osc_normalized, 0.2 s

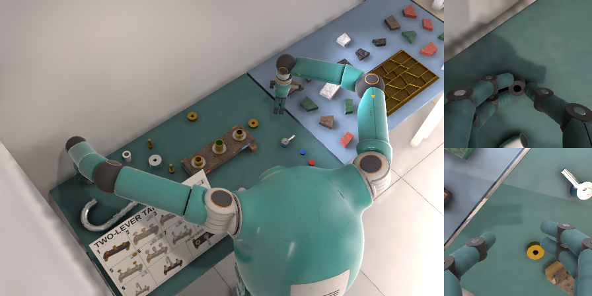R 542 -146 112, 1 0 -100, -94 35 -1, 53, tips 0 -35 145, 12 34 146, -12 35 147. L 445 623 19, 0 0 -100, -19 -98 0, 12, tips 0 16 146, 12 -13 147, -12 -12 147. Base. Camera -454 367 1545, 51 -14 -85, -26 -97 1

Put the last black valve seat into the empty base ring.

[0.000, 0.000, 0.000, 0.000, 0.000, 0.000, 0.16, 0.000, 0.000, 0.000, 0.000, 0.000, 0.000, 0.000, 0.000, 0.000, 0.000, 0.000, 0.000, 0.000, 0.000, 0.000, 1.00, 0.000, -0.024, -0.009, 0.000, 0.012, -0.005, 0.000, 0.011, -0.005, 0.000, 0.000, 0.000]
